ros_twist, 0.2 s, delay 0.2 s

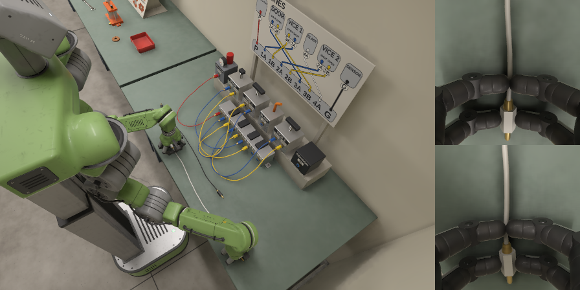R 311 -488 -3, 0 0 -100, 100 2 0, 0, tips 18 -8 131, 18 7 131, -18 14 130, -18 -14 130. L 313 51 -3, 1 -1 -100, -100 3 -1, 0, tips 19 9 130, 18 -6 130, -18 -13 130, -18 15 130. Base. Camera 135 -595 1049, 30 45 -84, 85 -53 2

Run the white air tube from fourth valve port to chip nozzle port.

right_twist: {linear: {x: 0.005, y: 0.005, z: 0.041}, angular: {x: 0.00, y: 0.00, z: 0.00}}
right_gripper: {position: 0.000}
right_thumb: {thumb_x: 0.004, thumb_y: -0.018, thumb_z: 0.019}
right_index: {index_x: 0.000, index_y: 0.021, index_z: 0.037}
right_middle: {middle_x: 0.000, middle_y: 0.019, middle_z: 0.035}
right_ring: {ring_x: 0.000, ring_y: -0.023, ring_z: 0.033}
left_twist: {linear: {x: 0.000, y: -0.007, z: 0.028}, angular: {x: 0.00, y: 0.00, z: 0.00}}
left_gripper: {position: 0.000}
left_thumb: {thumb_x: 0.000, thumb_y: 0.000, thumb_z: 0.000}
left_index: {index_x: 0.000, index_y: 0.000, index_z: 0.000}
left_middle: {middle_x: 0.000, middle_y: -0.005, middle_z: 0.001}
left_ring: {ring_x: 0.000, ring_y: 0.000, ring_z: 0.000}
cmd_vel: {linear: {x: 0.000, y: 0.000}, angular: {z: 0.00}}
